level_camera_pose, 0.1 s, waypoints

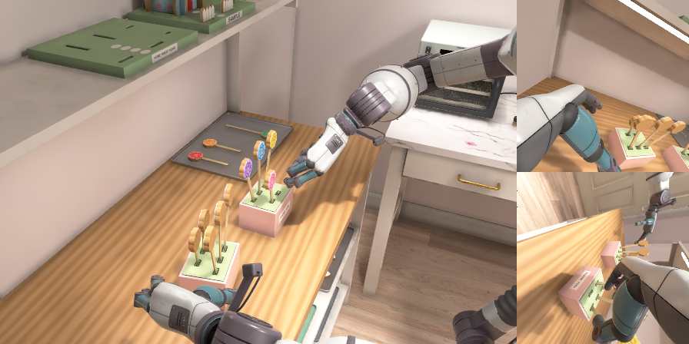R 108 649 1047, -64 67 39, -39 16 -91, 37, tips 23 18 143, 22 97 144, 9 54 93. L -92 624 603, 11 57 82, 99 0 -13, 119, tips 21 14 152, 30 -130 154, 6 -130 154. Base. Camera 786, 2 53 85, 100 -3 0
R527662512436567539461516409037t500500500i500500500m500500500 L477656401511557582599500487119t500500500i500500500m500500500 B500500500

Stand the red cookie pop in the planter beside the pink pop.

R527668532439577518459489409037i500500501m500500499 L477656401511557582599500486119
